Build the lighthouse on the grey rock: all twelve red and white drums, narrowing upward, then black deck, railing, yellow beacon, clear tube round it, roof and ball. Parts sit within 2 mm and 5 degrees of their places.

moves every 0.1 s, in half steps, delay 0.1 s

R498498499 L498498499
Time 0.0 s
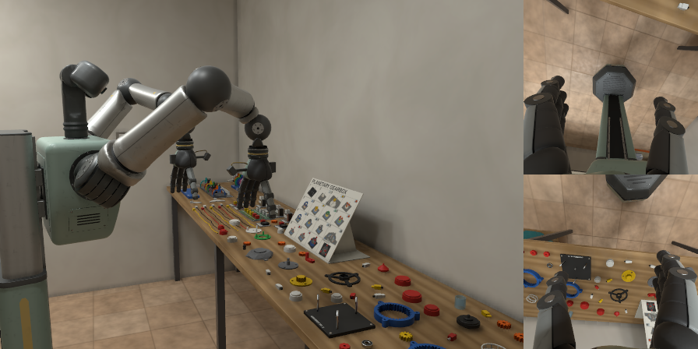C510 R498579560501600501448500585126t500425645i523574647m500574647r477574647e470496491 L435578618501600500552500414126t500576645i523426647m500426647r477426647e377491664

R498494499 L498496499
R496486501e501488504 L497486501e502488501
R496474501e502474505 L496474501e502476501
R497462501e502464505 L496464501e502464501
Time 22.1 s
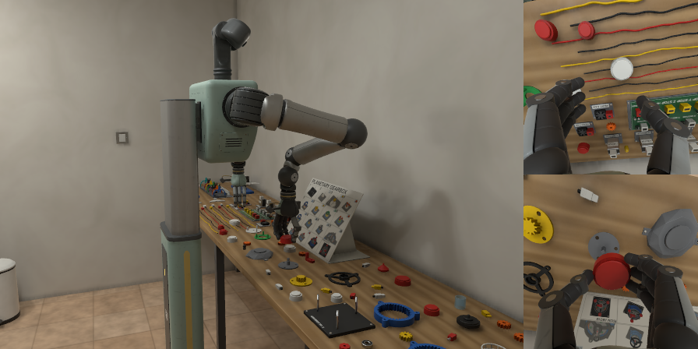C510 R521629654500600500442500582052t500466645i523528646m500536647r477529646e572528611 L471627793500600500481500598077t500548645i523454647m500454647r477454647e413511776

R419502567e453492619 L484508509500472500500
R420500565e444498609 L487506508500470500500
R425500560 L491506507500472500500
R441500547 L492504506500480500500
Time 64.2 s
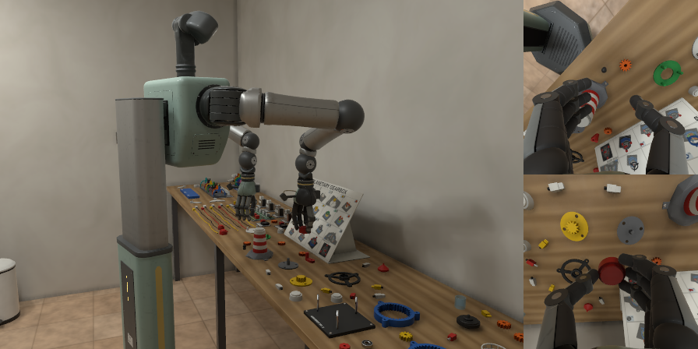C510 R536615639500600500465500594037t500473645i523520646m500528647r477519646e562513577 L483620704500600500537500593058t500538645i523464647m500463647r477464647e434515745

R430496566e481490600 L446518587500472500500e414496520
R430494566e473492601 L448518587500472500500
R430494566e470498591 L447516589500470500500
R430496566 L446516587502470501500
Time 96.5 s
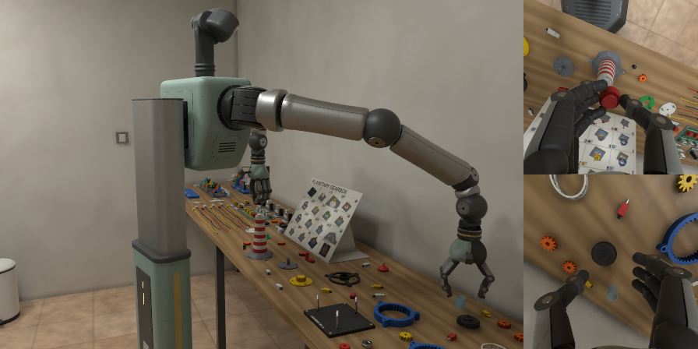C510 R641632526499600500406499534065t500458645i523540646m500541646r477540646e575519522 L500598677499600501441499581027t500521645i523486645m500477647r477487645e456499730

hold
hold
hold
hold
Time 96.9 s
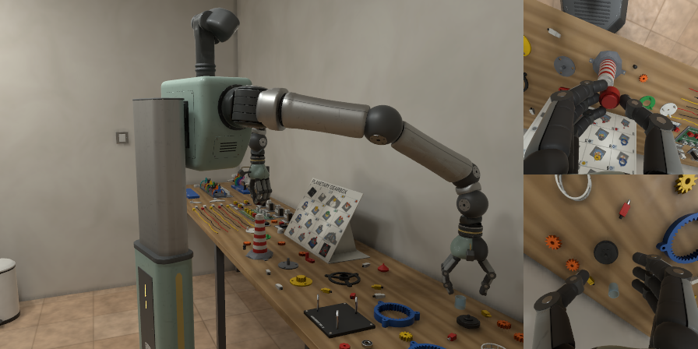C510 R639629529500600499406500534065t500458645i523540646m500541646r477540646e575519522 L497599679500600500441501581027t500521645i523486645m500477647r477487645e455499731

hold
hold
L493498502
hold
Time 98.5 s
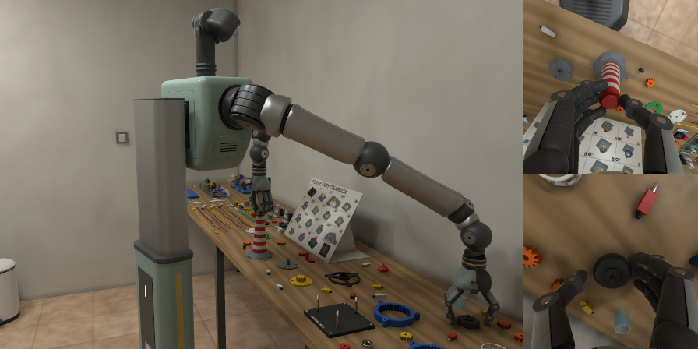C510 R642650527499600500406499534070t500455645i523543646m500543646r477543646e573542541 L498610677500600500441500581027t500521645i523486645m500477647r477487645e459507729

hold
hold
R494494500
hold
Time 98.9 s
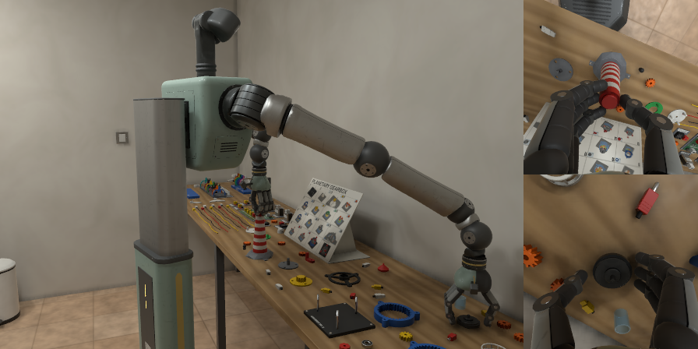C510 R642650527499600499406500534070t500455645i523543646m500543646r477543646e573542541 L498610677500600500441500581027t500521645i523486645m500477647r477487645e459507729

hold
R494496500
hold
Rt500504500i500496500m500496500r500496500 L496500501t500495499m500508498
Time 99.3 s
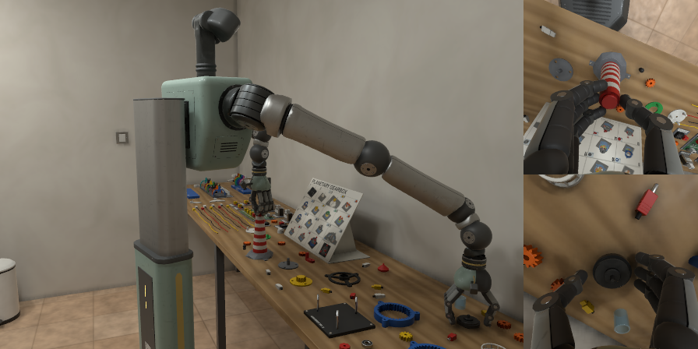C510 R642650527499600499406500534070t500455645i523543646m500543646r477543646e573541540 L498610677500600500441500581027t500521645i523486645m500477647r477487645e459507729

R494500500501500498500t500507500i500493500m500493500r500493500 Lt500501500m500501500
Rt500510500i500490500m500490500r500490500 Li500499500m500499500r500499500
Rt500503500i500498500m500498500r500498500
Rt500514497i500493499m500493499r500493499 Lt500501500i500498500m500499500r500498500
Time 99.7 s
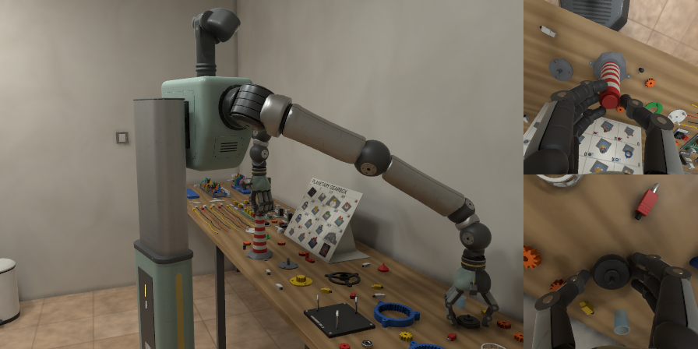C510 R642650527500600500406500534057t500462645i523536646m500536646r477536646e573541539 L498610677500600500441500581030t500523645i523486645m500475648r477487645e459507730

Rt500526493i500488498m500487498r500488498 L497498501i500498500m500499500r500498500
Rt500534489i500483497m500480497r500483497 L497494501t500505499i500494500m500495499r500494500
Rt500528491m500477496 L497486501t500509499i500488501m500493499r500488501
Ri500488498m500474495r500485497 L497474501500504500500t500508500i500487502r500487502
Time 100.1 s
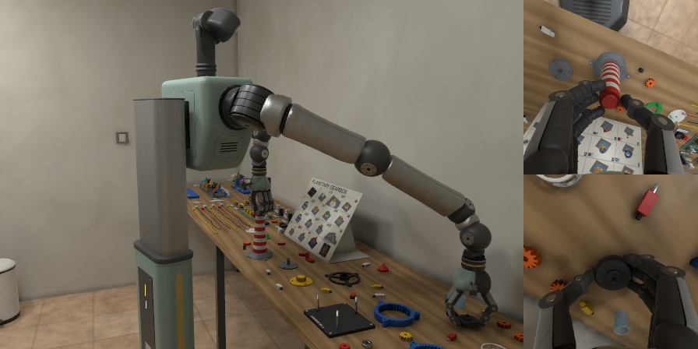C510 R642650527500600500406500534052t500468644i523530645m500539647r477531646e573541539 L498609677500600500441500581035t500525645i523482645m500472647r477483645e458506730

R494494500t500523493i500490498m500475495r500487497 L497464501500512500500m500498499
R494482500t500520495i500492499m500480497r500489499 L494458504500520500500m500501500r500494501
R496466501t500518496i500493499m500483498r500490499 L492456510500524500500i500497500m500501500e486462503
R492444504t500516496i500494499m500481497r500491499 L491458518500526500500e476468506
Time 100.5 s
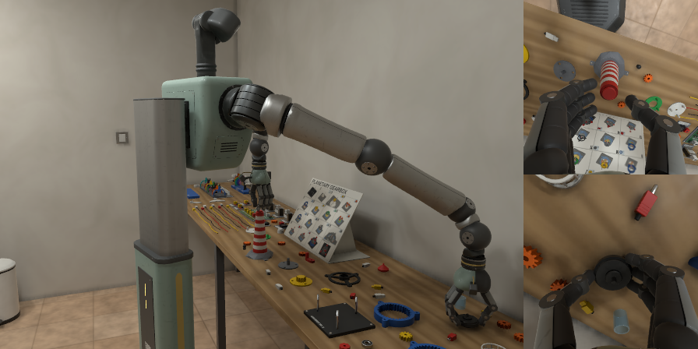C510 R642648527500600500406500534052t500468644i523529646m500538647r477531646e574536536 L498601678500600500450500587045t500531645i523471647m500469646r477471647e456500730

R481420510t500515497i500495500r500493499 L488468528500526500500i500499500e467478509
R469408523t500514497i500496500m500482497 L485480537500526500500e460486511
R452412538i500497499m500483497r500494499 L481488548500526500500e454492511
R438426550t500513497m500485498r500495499 L478500556500526500500e449500512
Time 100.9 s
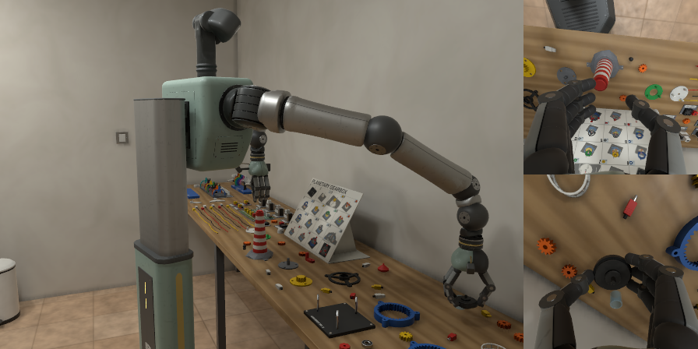C510 R638632530501600500406501534053t500467645i523529646m500537647r477530646e573518517 L496595684500600500469500595045t500532645i523470647m500469646r477470647e447496733

R430440560t500512497i500498499m500486498 L477510558500526500500
R426452565t500512498m500485498r500496499 L479520558500526500500
R423462566i500498500 L480528555500526500500
R421468567 L482534551501528498500
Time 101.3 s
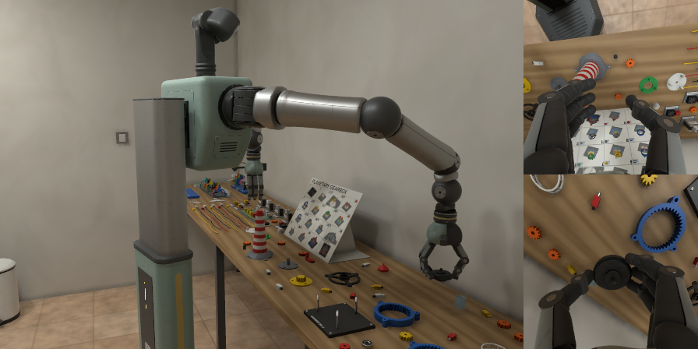C510 R623620543501600500406501534053t500466645i523529646m500537647r477530646e568512506 L491598697499600500488500599045t500532645i523470647m500469646r477470647e435499735

R419470567t500513497 L481540546501528498500
R420470565 L483542543500526500500
R419470567 L485546541500526500500
R418472568 L485552535501526498500
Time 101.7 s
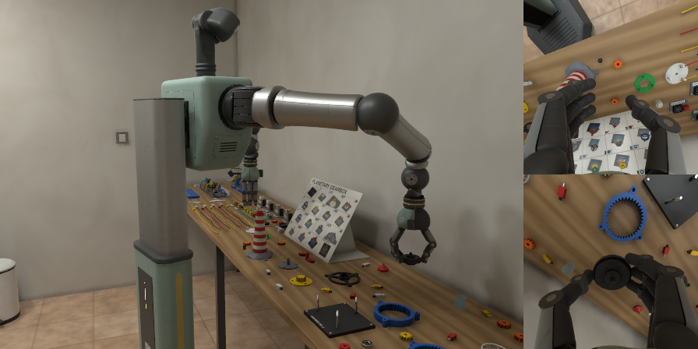C510 R606613557501600500406501534053t500466645i523529646m500537647r477530646e566511504 L488607707499600500509500600045t500532645i523470647m500469646r477470647e429503736

R420472569e514490520 L488554528501526498500e497518501
R421472567 L490556522501526498500e507514498
R421470565 L495556515501528498500e509524499
R422472563 L495554509500528500500e504538499
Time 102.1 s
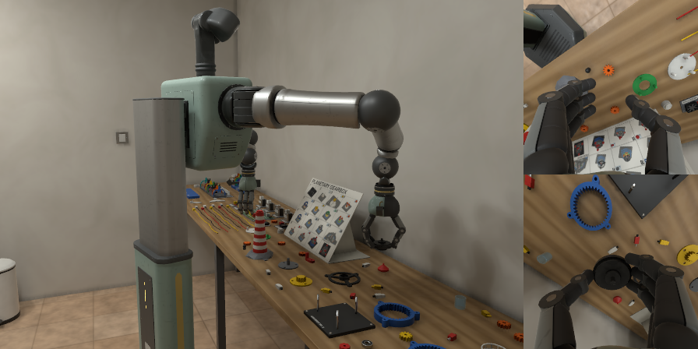C510 R589607572501600500406501534053t500466645i523529646m500537647r477530646e569509508 L486620713500600500528500596045t500532645i523470647m500469646r477470647e429508736

R427472563e527488550 L496546505500526500500e504534499
R434476555e524476551 L497536503501522498500
R452482540e520470545 L498524499501516498500
R470490523e513482530 L499516497500510500500
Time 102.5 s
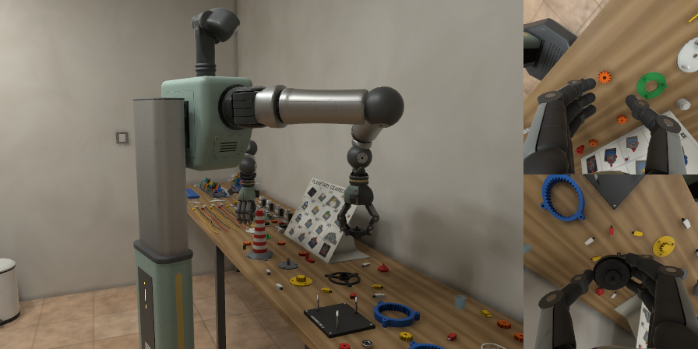C510 R573602586501600500406500534053t500466645i523529646m500537647r477530646e574504518 L485630715500600500547500589045t500532645i523470647m500469646r477470647e430513735

R487494506e505492517
Re501498503
hold
R499500497 L496498499
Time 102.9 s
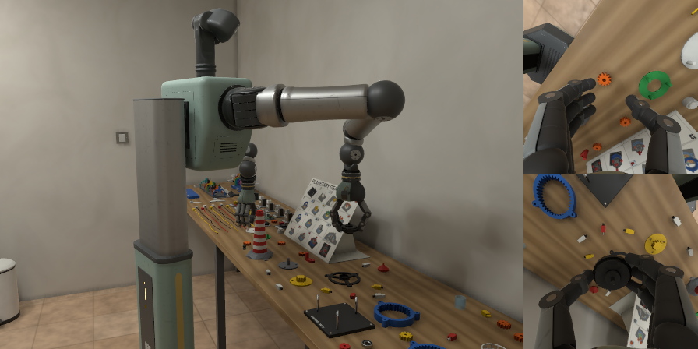C510 R571601587500600500406500534053t500466645i523529646m500537647r477530646e575503519 L486631714500600500548500588045t500532645i523470647m500469646r477470647e431514735

hold
hold
R501502498
R503502499
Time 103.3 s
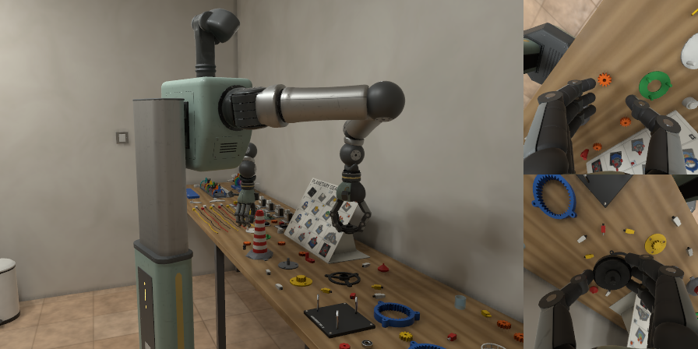C510 R571601587500600500406500534053t500466645i523529646m500537647r477530646e575504519 L485631714500600500548500588045t500532645i523470647m500469646r477470647e431514735

R501500498
hold
hold
hold
B501503497
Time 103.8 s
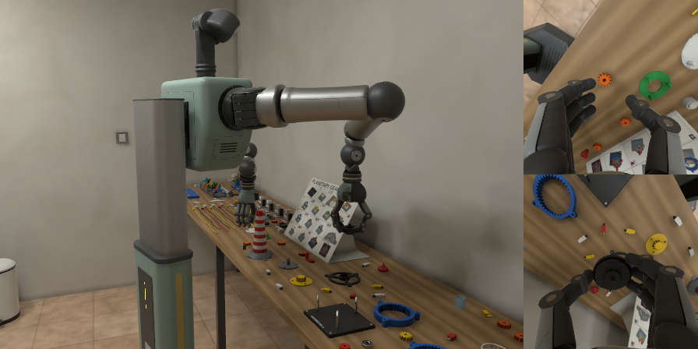C510 R572602587500600500406500534053t500466645i523529646m500537647r477530646e575504519 L485631714500600500548500588045t500532645i523470647m500469646r477470647e431514735

B502511489
B503522479
B505534468
B507544459
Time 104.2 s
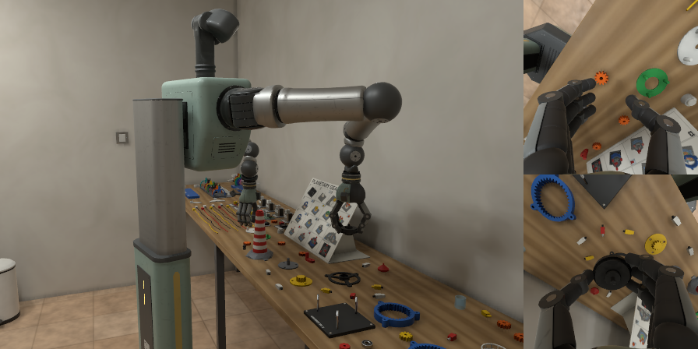C510 R569602586500600501408499538053t500466645i523529646m500537647r477530646e566504520 L489630717499600500552500585045t500532645i523470647m500469646r477470647e435514744

B509552452
B510557447
B511561442
B512564439
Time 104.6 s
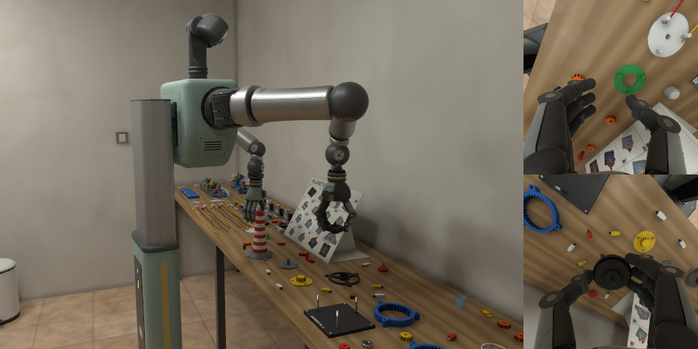C510 R556602591500600500416500554053t500466645i523529646m500537647r477530646e544504524 L499631734500600500566500575045t500532645i523470647m500469646r477470647e450514766

B512564438
B512562440
B511558445
B509552451
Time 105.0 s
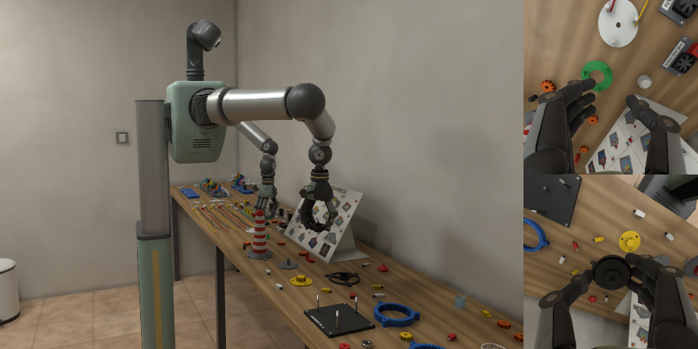C510 R543602597500600500427500568053t500466645i523529646m500537647r477530646e519504533 L513631748500600500579501562045t500532645i523470647m500469646r477470647e472514789

B507545457
B506537464
B504526475
B502515485
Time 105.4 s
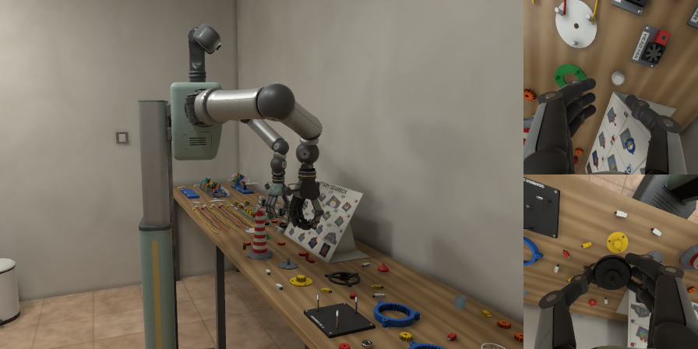C510 R536602602500600500435500576053t500466645i523529646m500537647r477530646e505504541 L523631755499600500585501553045t500532645i523470647m500469646r477470647e486514800

hold
hold
hold
hold
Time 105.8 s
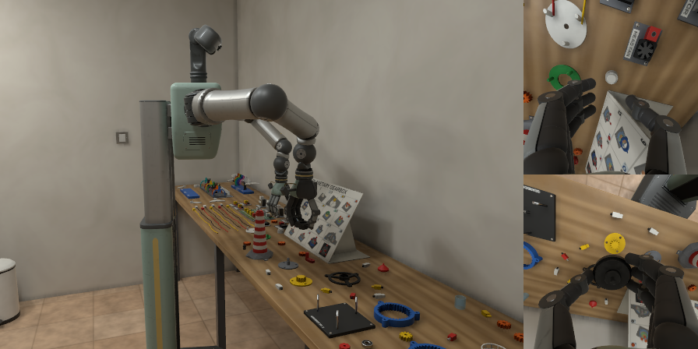C510 R536602601500600500436500576053t500466645i523529646m500537647r477530646e504504541 L524631755499600500585500552045t500532645i523470647m500469646r477470647e487514800

hold
L497522508t500499500i500501500r500501500
Rt500512498m500485497 L497546508t500498500
L497568508t500494499i500503500m500503500r500503500
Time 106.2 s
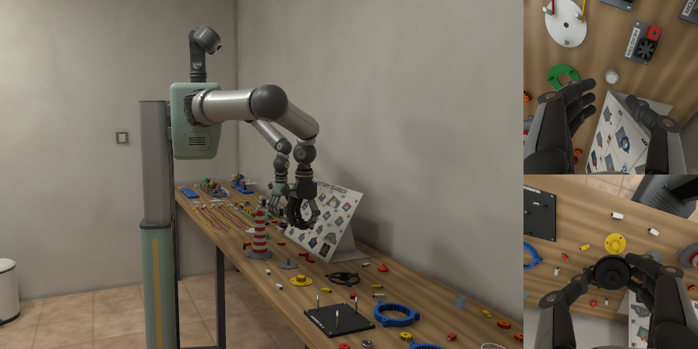C510 R536602602500600500435500576053t500466645i523529646m500537647r477530646e504504541 L524634756499600500585501552045t500531645i523470647m500469646r477471647e488517800

L499580508t500499500i500501500m500500501r500501500
L499572504m500502500
L497550501m500501500
L498524499
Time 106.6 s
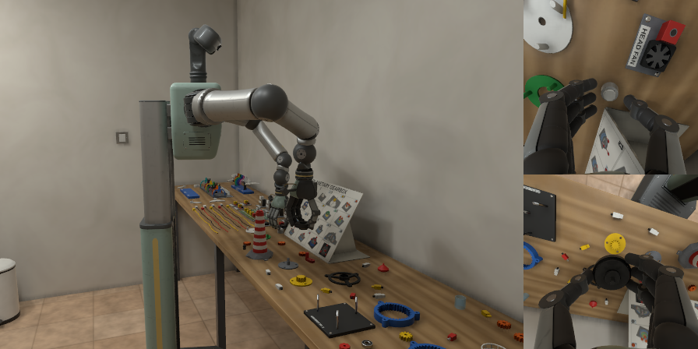C510 R536602602500600500435500576053t500466645i523529646m500537647r477530646e504504541 L524650757499600500585501552041t500529645i523472647m500471647r477472647e491525796

hold
hold
hold
hold
L498498499
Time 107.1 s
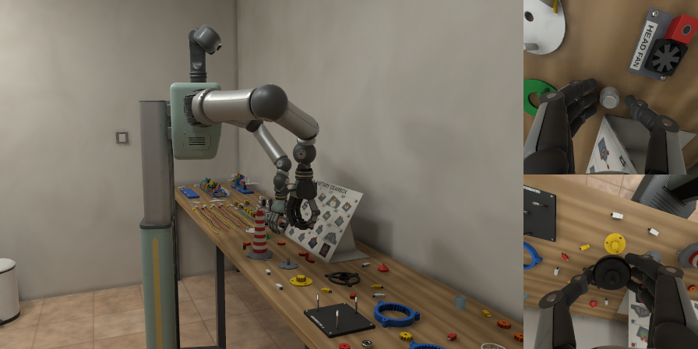C510 R536602602500600500435500576053t500466645i523529646m500537647r477530646e504504541 L524652757499600500585500552041t500530645i523472647m500471647r477472647e491526796

L497498497
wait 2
L498498499
hold
Lt500496500i500504500m500504500r500503500
L499498502t500493500i500507500m500507500r500507500
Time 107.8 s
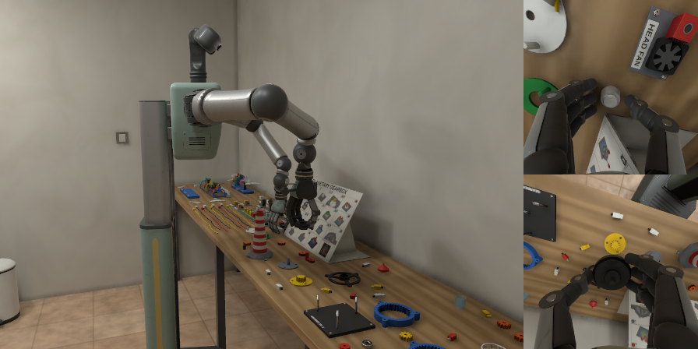C510 R536602602500600500435500576053t500466645i523529646m500537647r477530646e504504541 L524652756499600500585500552038t500528645i523473647m500473647r477473647e491526796

Lt500490500i500510500m500510500r500510500
Lt500497500i500502500m500502500r500501500
Lt500486495i500507498m500507498r500507498
Lt500476489i500512496m500514495r500512496
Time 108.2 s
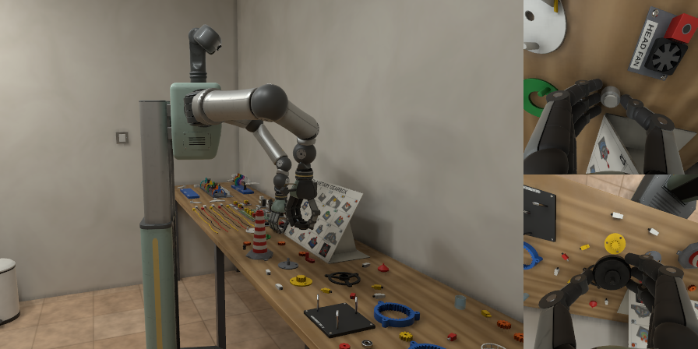C510 R536602602500600500435500576053t500466645i523529646m500537647r477530646e504504541 L524651757499600500585500552025t500520644i523481646m500477647r477481646e491525796

Lt500469484i500517494m500519493r500517494
L498496499t500475487i500512495m500522492e492508504
L498486499t500479490i500508497m500529490
L497470501t500485494i500502500r500502500
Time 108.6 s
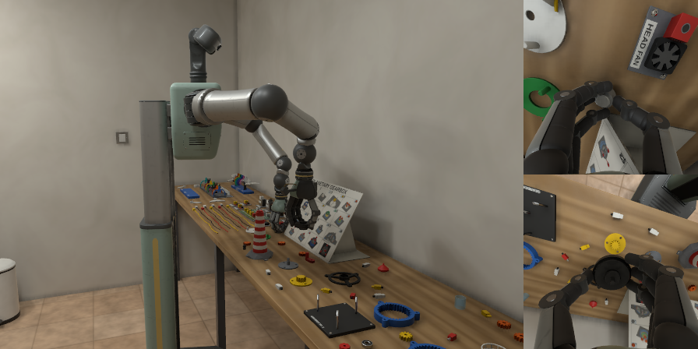C510 R536602602500600500435500576053t500466645i523529646m500537647r477530646e504504541 L524650757499600500585501552022t500510640i523495641m500470648r477495641e489526797

L499444497499500497500t500488496i500500502m500526493r500499502
L496420494t500491497i500497502m500525493r500498502
L493406485t500493498i500497502m500523494r500497502
L489402471t500496499i500495502m500521495r500496502
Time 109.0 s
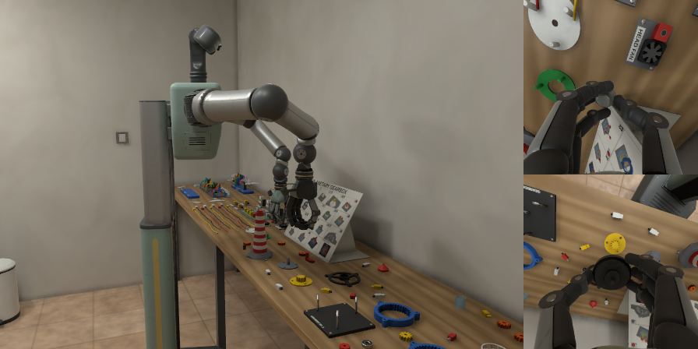C510 R536602602500600500435500576053t500466645i523529646m500537647r477530646e504504541 L523632754501600499585500552024t500513643i523493643m500472648r477493643e485519801

L485410454t500498500i500494502m500518495r500494502
L480418438t500499500i500494502m500516496r500494502e526464486
L475430427501500503500t500500499i500495502m500513497r500494502e543466475
L474438418t500499499i500496501m500511497e553472466
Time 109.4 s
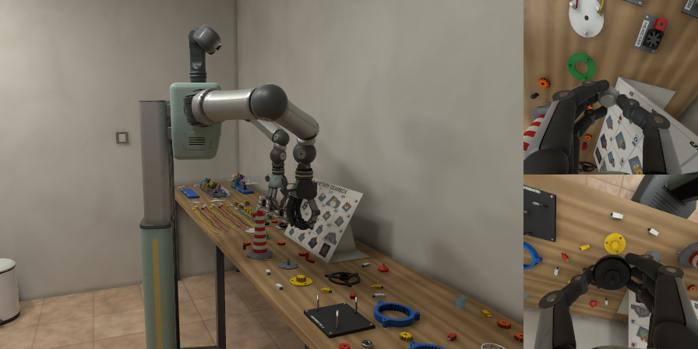C510 R536602602500600500435500576053t500466645i523529646m500537647r477530646e504504541 L520616742501600500585500552025t500518645i523487645m500476648r477487645e489511800

L472446413t500498499r500497501e560474456
L470450411t500495499i500499500m500512496r500499500
L467454408t500490497i500502499m500513496r500502499
L468460406t500488496i500503499m500514496r500504499e573470422
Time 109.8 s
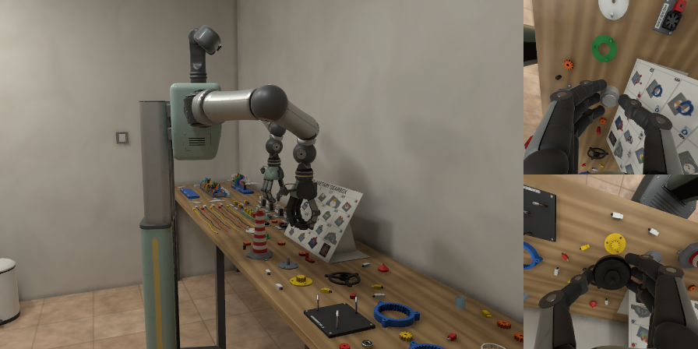C510 R536602602500600500435500576053t500466645i523529646m500537647r477530646e504504541 L513604720500600500585500552024t500520645i523486645m500478647r477486645e502506788

L468466406i500503499r500503499e573456407
L468468406i500503499m500515495r500503499e567454395
L469472404i500501500m500514496r500501500e558470391
L469476404500500500500t500491497m500513496e551478387
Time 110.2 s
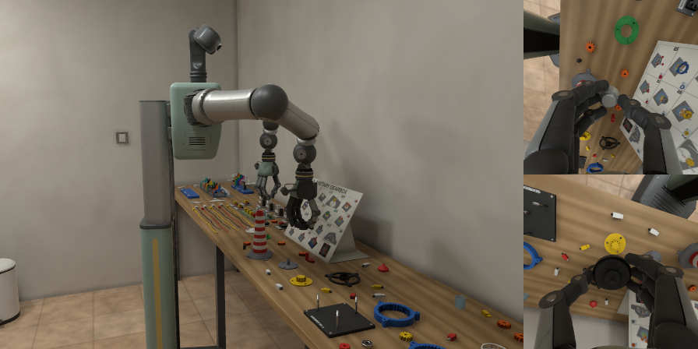C510 R536602601500600500435500576053t500466645i523529646m500537647r477530646e504504541 L506598698500600500585500552024t500519645i523489644m500477647r477489645e518497766

L468480406t500492497r500499500e541466385
L469484408t500493498i500499501m500512497e529468383
L471488420t500494498r500498500
L478490441
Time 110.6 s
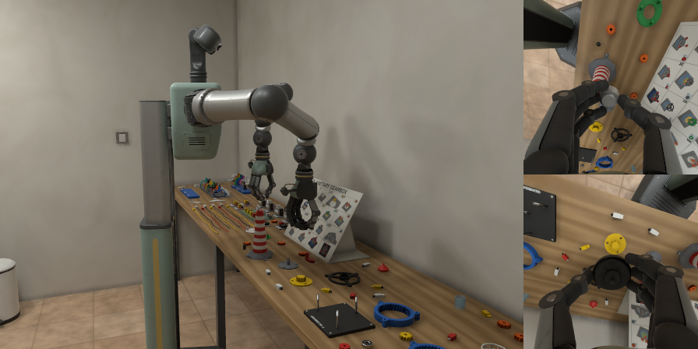C510 R536602601500600500435500576053t500466645i523529646m500537647r477530646e504504541 L501595681500600500585499552025t500519645i523488645m500477648r477488645e525491741

L486494467i500499500r500499501
L493498489m500513496
hold
Lt500494498
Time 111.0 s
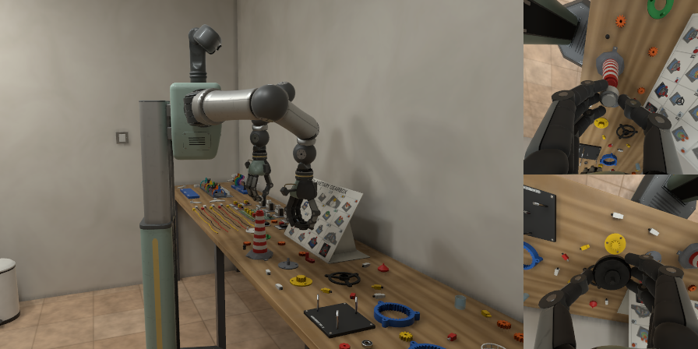C510 R536602602500600500435500576053t500466645i523529646m500537647r477530646e504504542 L499594676500600500585500552025t500519645i523487645m500477648r477486646e525492736

hold
hold
hold
hold
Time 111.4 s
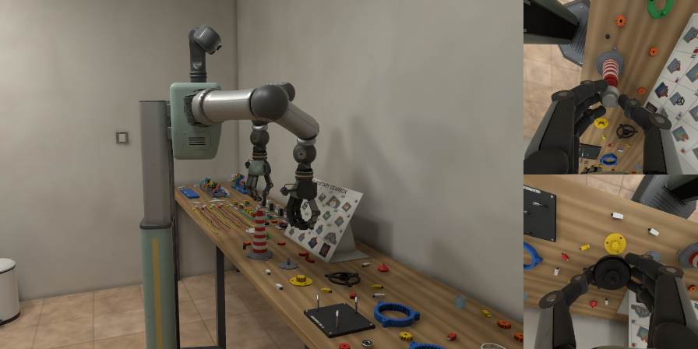C510 R536602601500600500435500576053t500466645i523529646m500537647r477530646e504504541 L500594676500600500585500552025t500519645i523487645m500477647r477487646e525492736

hold
L499520504
L499538504
L499544502
L499540502
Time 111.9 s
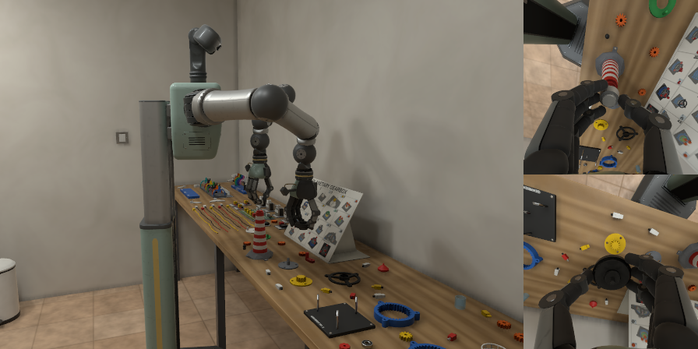C510 R536602601500600500435500576053t500466645i523529646m500537647r477530646e504504541 L500601677500600500585500552025t500519645i523487645m500477647r477487646e526497736

L497530501
L497520503
L497508503
hold
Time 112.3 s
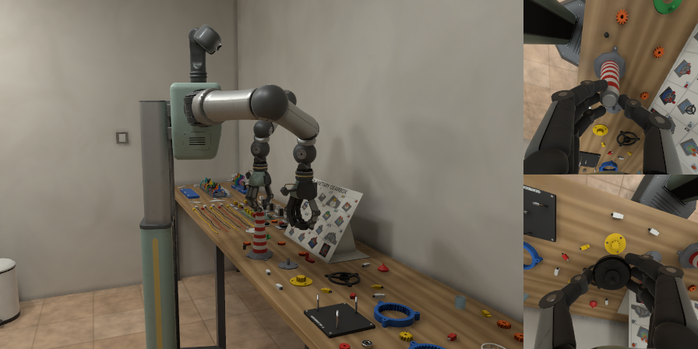C510 R536602601500600500435500576053t500466645i523529646m500537647r477530646e504504541 L500606677500600500585500552024t500520645i523487645m500478647r477487646e527501735

Lt500492498m500513496
Li500501500
Li500501500
Lt500500501i500488504m500504500r500488504
Lt500521506i500460506m500487504r500467506
Lt500539505i500433497m500464504r500429494
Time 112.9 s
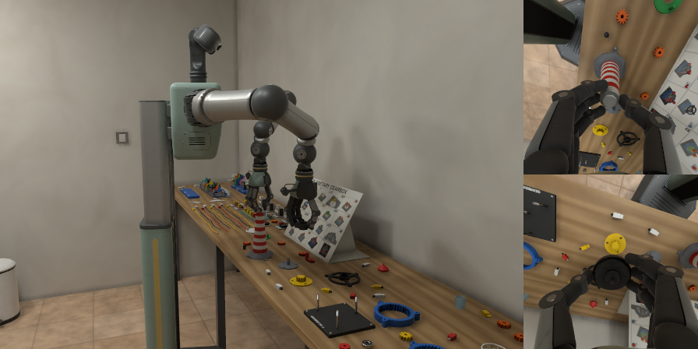C510 R536602601500600500435500576053t500466645i523529646m500537647r477530646e504504541 L500606677500600500585500552026t500521646i523481648m500477647r477480648e527501735

Lt500548499i500434487m500455499r500428483
Lt500538495i500456484m500466496r500454484
Lt500524494i500479488m500478495
Lt500513496i500487491r500488491
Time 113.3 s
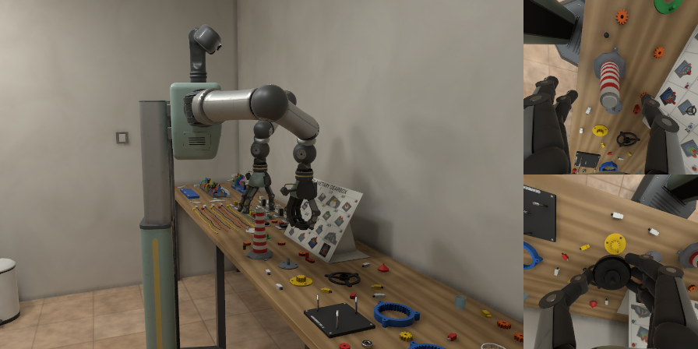C510 R536602601500600500435500576053t500466645i523529646m500537647r477530646e504504541 L500606677500600500585500552120t500569647i523409638m500432648r477408637e527501735

Lt500506498i500490493
R497498503 L499496502t500502498i500491493m500501499r500492494
R491496514 L499480502t500497499m500506500
R486494527 L499460504500498500500t500493499m500509500
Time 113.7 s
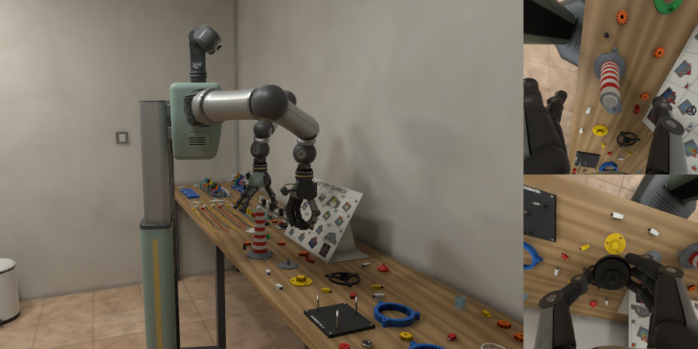C510 R535602602500600500436500576053t500466645i523529646m500537647r477530646e505504542 L500606677500600500585500552126t500573646i523398630m500428647r477398630e527500735

R479492541 L503446516500484500500t500491500m500510500
R472490554 L509446533500472500500t500490500i500498498m500510500e488454547
R466488564e545478546 L522464559500466500500t500491500m500510500
R464486572e551472554 L532484582500466500500t500493500m500510500
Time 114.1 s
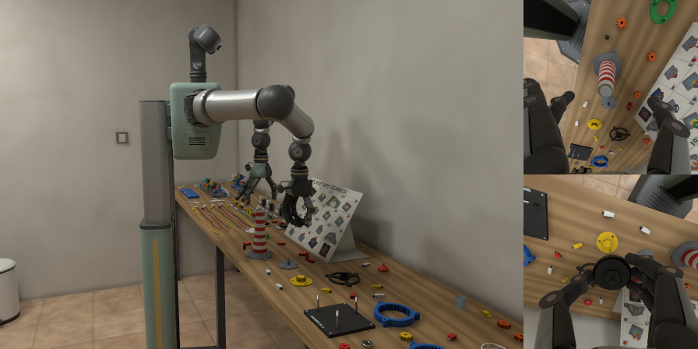C510 R531600611500600500436500576053t500466645i523529646m500537647r477530646e512501549 L502595681500600500577500564105t500563646i523400631m500441647r477397629e524491746

R462486576e552480563 L537500598500466500500t500494500m500511500
R462486576e549492564 L536510602500466500500t500494499m500511499
R463486574500500500500e548490573 L531514603502466501500t500493499m500511499
R462488571e547472583 L528514601502466501500t500492499m500511500
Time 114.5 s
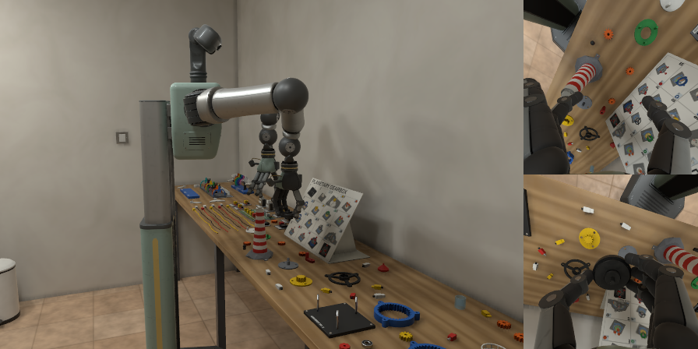C510 R522597630500600500436500576053t500466645i523529646m500537647r477530646e524498563 L511596705500600500555500584082t500555645i523400632m500455646r477397629e515492770

R462488571e543470588 L523514602500466500500t500491500m500511501
R461486573 L520514605501464498500t500491500m500512500
R461486573 L515516605501464498500t500491500m500510500
R462488571 L511518606500466500500t500491500m500505500
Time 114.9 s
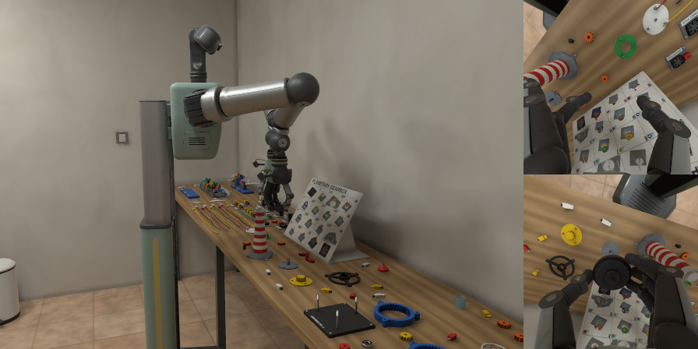C510 R514595646500600500435500576053t500466645i523529646m500537647r477530646e532493582 L516600728500600500531500595059t500545645i523400632m500469647r477397629e498495791

R464488572 L509518605500466500500t500491500m500503500
R464488572e517488595 L507520605503466499500t500490500m500502500e418514556
R462486571e507468598 L508520603503466499500t500489500e427512544
R463486568e500466596 L512518602503466499500t500493499i500498498m500513497r500501501e430516535
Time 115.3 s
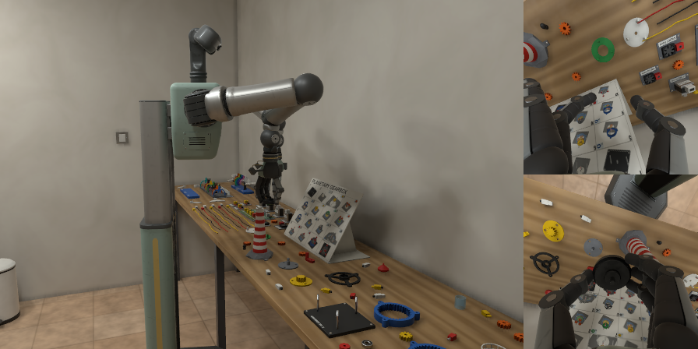C510 R507593660500600500435500576053t500466645i523529646m500537647r477530646e536490604 L518604749500600500508500600048t500536645i523400632m500471647r477397629e480499805

R465490562 L515518601500466500500t500499500i500497497m500501500r500500499e439516529
R472490556 L519520600500466500500t500498500e447522524
R479492541 L524520598503466499500t500498500m500494501e466524513
R484494526 L529520597502466501500i500496496r500498498
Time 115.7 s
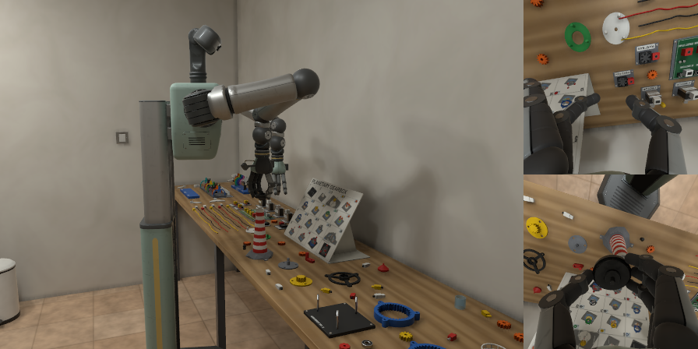C510 R500590675500600500435500576053t500466645i523529646m500537647r477530646e535487619 L522609775500600500479500598040t500531645i523401632m500474646r477401632e468504810

R490496511 L534522595500466500500r500498498
L537526594503464499500
L538532590503466499500
L540536589501466498500r500498498
